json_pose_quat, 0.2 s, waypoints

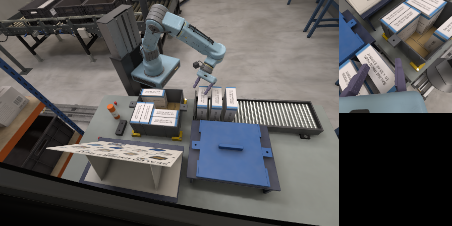R 519 -209 201, -21 -78 -59, -97 22 6, 61. Base. Camera 773 -769 813, -38 46 -80, 85 51 -12
{"arm": {"position": [0.519, -0.209, 0.201], "rotation": [0.370, 0.568, -0.687, 0.263], "gripper": 0.061}, "base": [0.000, 0.000, 0.000]}

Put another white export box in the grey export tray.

{"arm": {"position": [0.560, -0.196, 0.200], "rotation": [0.344, 0.621, -0.639, 0.295]}}
